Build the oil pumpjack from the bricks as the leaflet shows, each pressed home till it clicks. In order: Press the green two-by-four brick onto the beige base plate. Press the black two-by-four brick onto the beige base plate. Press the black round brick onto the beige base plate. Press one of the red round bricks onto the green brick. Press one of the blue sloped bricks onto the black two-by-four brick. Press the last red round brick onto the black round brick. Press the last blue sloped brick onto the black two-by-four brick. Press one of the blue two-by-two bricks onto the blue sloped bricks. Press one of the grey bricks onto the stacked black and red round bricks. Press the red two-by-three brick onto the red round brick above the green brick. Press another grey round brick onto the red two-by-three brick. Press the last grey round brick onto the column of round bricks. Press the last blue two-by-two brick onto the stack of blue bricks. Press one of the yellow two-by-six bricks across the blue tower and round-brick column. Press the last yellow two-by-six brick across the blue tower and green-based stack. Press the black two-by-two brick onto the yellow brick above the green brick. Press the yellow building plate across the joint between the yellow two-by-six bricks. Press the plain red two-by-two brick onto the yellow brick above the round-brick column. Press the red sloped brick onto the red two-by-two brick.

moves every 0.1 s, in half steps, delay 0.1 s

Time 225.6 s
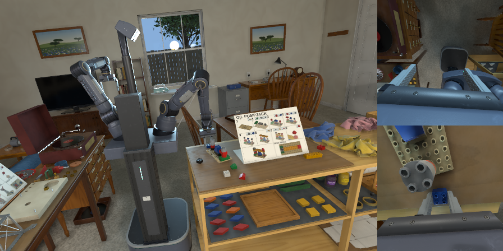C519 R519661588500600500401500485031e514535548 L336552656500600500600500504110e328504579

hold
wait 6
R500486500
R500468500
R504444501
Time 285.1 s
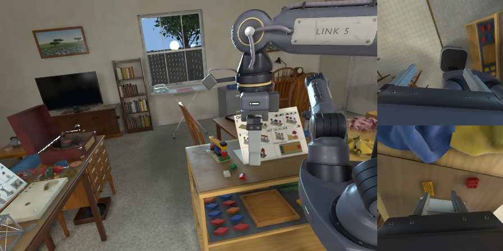C519 R686644570477597489542499409048e661554518 L530552350500600500527500596110e601504318

R454538517502502501500
R469522500
R483514495
R493504496
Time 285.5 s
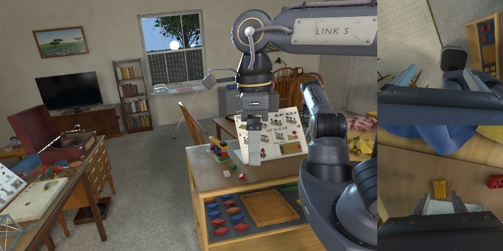C519 R677653575476597489540499409048e657560521 L530552350500600500527500596110e601504318

hold
hold
R501498498
R501502498
R497518497
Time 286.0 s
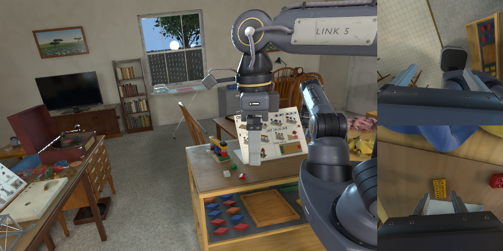C519 R676654575476597489540500409048e657560521 L530552350500600500527500596110e601504318

R493532494
R493534494
R495524495500500500460
R497514497500500500460
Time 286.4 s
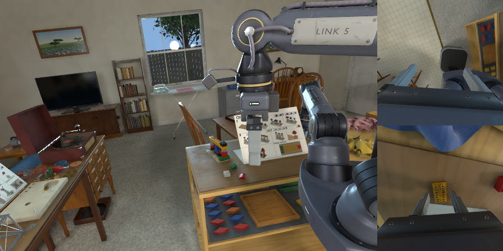C519 R675660574476597489540500409048e657562522 L530552350500600500527500596110e601504318

R497506497500500500460
hold
R501498498
hold
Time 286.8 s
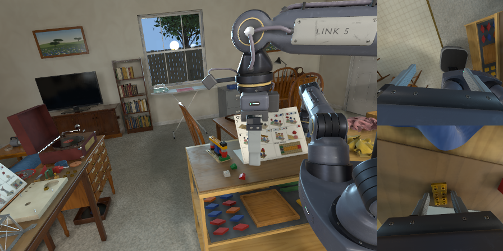C519 R675662574476596489540500409048e657564522 L530552350500600500527500596110e601504318

R501500498500500500460
R501500498500500500468
R501498498
hold
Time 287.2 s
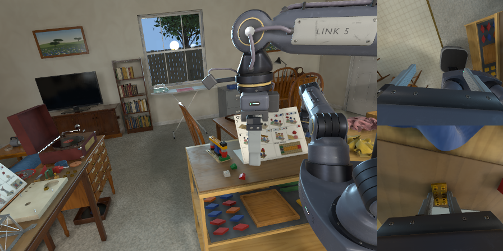C519 R675662574476596489540500409031e657564522 L530552350500600500527500596110e601504318

hold
R504484499
R505466503
R499442518
R486426531
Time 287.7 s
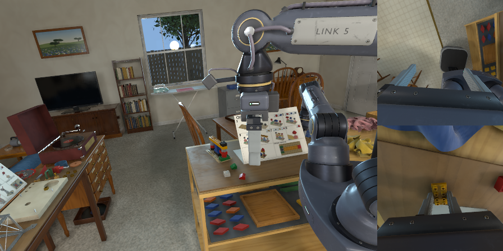C519 R675657575476596489540499409031e657562522 L530552350500600500527500596110e601504318

R464422544
R443422551500502500500
R432424548500506500500
R428424537500512500500
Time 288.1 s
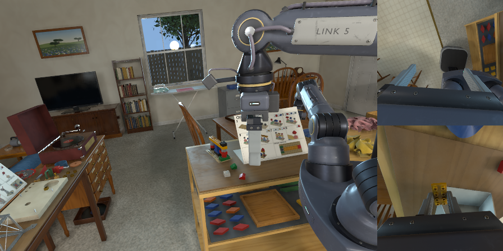C519 R666641585476597489539499408031e653560522 L530552350500600500527500596110e601504318

R423420525500516500500
R422420515500520500500
R422420506499522502500
R422422496501524502500
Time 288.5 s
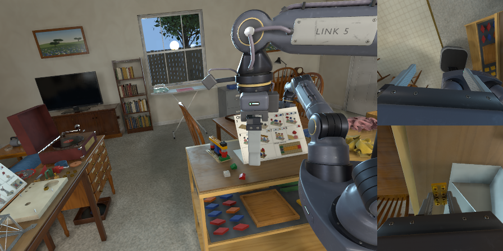C519 R650625590475597492527499404031e645553521 L530553350500600500527500596110e601504318

R423424488502524501500
R423422480500526500500
R424426474498526499500
R425428470500526500500
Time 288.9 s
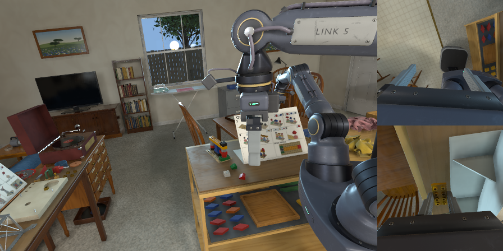C519 R634609587474597497509500400031e637538515 L530553350500600500527500596110e601504318

R425430464500528500500
R426434458499528502500
R427438454499528502500
R426440450500530500500
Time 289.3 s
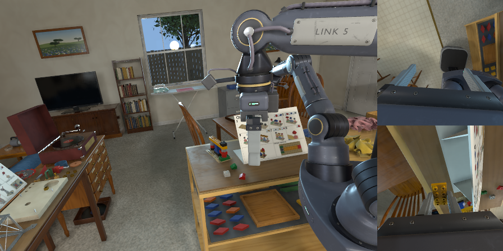C519 R617595580474596503488499401031e630524503 L530553350500600500527500596110e601504318

R425444447500530500500
R424448445500530500500
R424454443500530500500
R423460440500532500500
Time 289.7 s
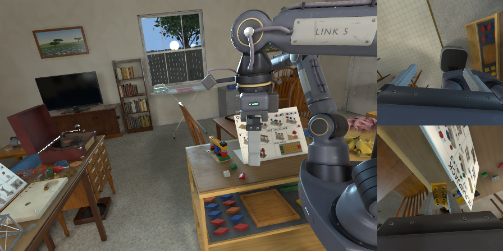C519 R601584569475597509466500406031e628513490 L530553350500600500527500596110e601504318

R421466440499532502500
R419472439499530502500
R417482439500530500500
R418490443500530500500
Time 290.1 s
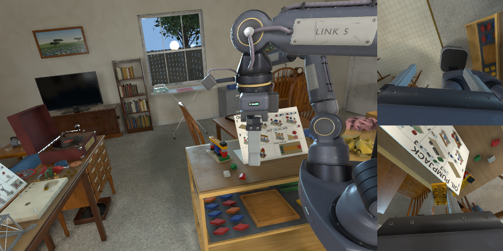C519 R583577556478596514446500416031e631507480 L530553350500600500527500596110e601504318

R435498458499524502500
R455504474499516502500
R470508482498510499500
R473508485498508499500
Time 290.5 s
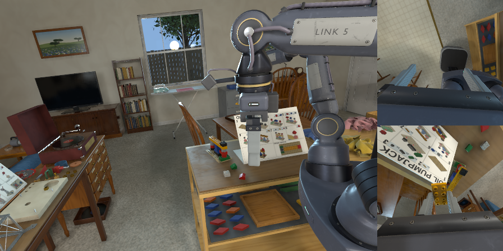C519 R570578548480596517434500425031e630506478 L530553350500600500527500596110e601504318

R473510487500508500500e466496487
R471514486500510500500e445494473
R467514485502510501500e436496469
R468516487502512501500e439500472
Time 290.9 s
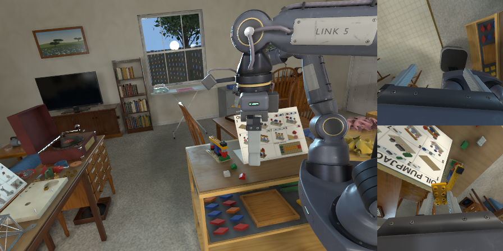C519 R564581546482597518429500430031e623506476 L530553350500600500527500596110e601504318

R470516490500512500500e439504474
R467522491500512500500e430510473
R450542493502516501500e399524467
R435564495502522501500e369544464
